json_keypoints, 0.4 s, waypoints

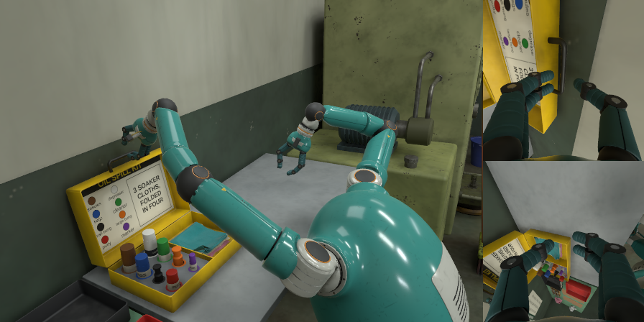R 392 -289 1086, 39 24 -89, -91 0 -41, 28, tips 0 -23 145, 12 22 147, -12 22 146. L 771 103 1243, 79 0 -61, 61 1 79, 30, tips 0 24 145, 12 -22 147, -12 -23 147. Base. Camera -200 894 1643, 52 -77 -37, -84 -53 -6
{"right": {"points": [344.5, -317.7, 1192.6, 413.5, -288.7, 1095.8, 369.7, -288.9, 1076.4], "thumb": [0.0, -23.0, 145.0], "index": [11.5, 21.6, 146.5], "middle": [-11.5, 22.4, 146.3]}, "left": {"points": [675.9, 102.8, 1316.1, 785.9, 103.0, 1262.3, 755.6, 102.7, 1223.0], "thumb": [0.0, 24.1, 145.3], "index": [11.5, -22.3, 146.7], "middle": [-11.5, -22.9, 146.8]}, "base": [0.0, 0.0, 0.000]}

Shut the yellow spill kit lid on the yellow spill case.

{"right": {"points": [344.6, -317.7, 1192.5, 413.6, -288.7, 1095.7, 369.9, -288.9, 1076.3], "thumb": [0.0, -23.0, 145.1], "index": [11.5, 21.4, 146.5], "middle": [-11.5, 23.1, 146.6]}, "left": {"points": [724.2, 102.8, 1282.9, 834.3, 102.9, 1229.1, 803.9, 102.6, 1189.7], "thumb": [0.0, 24.2, 145.3], "index": [11.5, -22.6, 146.8], "middle": [-11.5, -23.0, 146.7]}}
